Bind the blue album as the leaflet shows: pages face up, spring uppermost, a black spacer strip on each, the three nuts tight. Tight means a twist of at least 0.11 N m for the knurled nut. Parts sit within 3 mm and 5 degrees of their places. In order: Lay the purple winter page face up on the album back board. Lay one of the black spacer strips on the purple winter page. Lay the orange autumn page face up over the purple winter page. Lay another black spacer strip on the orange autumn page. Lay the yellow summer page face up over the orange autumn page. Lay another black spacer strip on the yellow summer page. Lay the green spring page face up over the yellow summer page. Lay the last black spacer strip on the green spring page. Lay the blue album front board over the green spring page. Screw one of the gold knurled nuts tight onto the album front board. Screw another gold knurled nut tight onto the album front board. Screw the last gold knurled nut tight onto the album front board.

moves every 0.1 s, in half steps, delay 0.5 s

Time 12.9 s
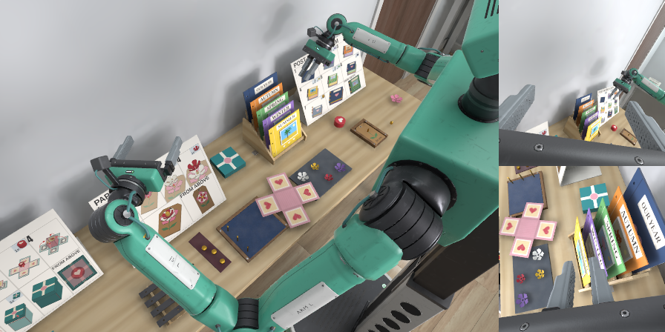C554 R557740522453577457438506578018e664710502 L450662384521508597596481481110e501716295

R499506501
hold
hold
hold
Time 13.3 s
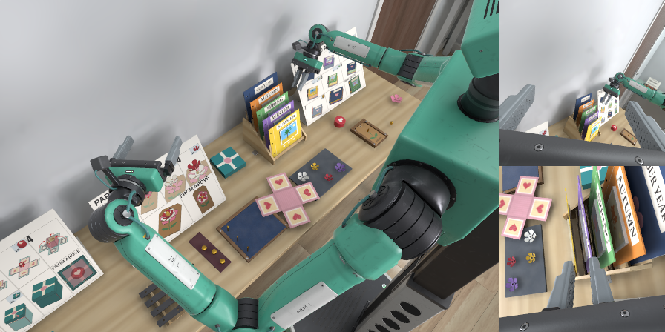C554 R553757527465581453433514573018e650711503 L449662384521508597596481481110e502716295

hold
R503496497
hold
hold
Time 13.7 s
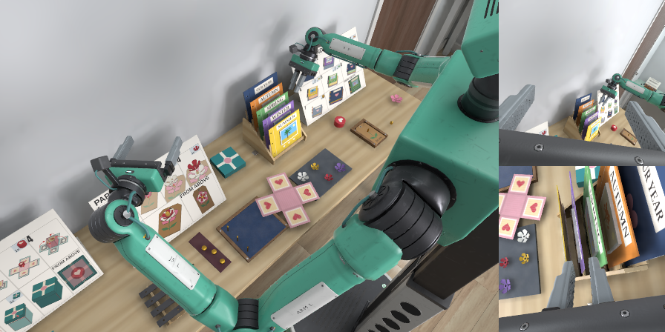C554 R551761529465581453434514573018e648712503 L450662384521508597596481481110e502716295

hold
hold
hold
L509500503500504497500
L521504509500508492500
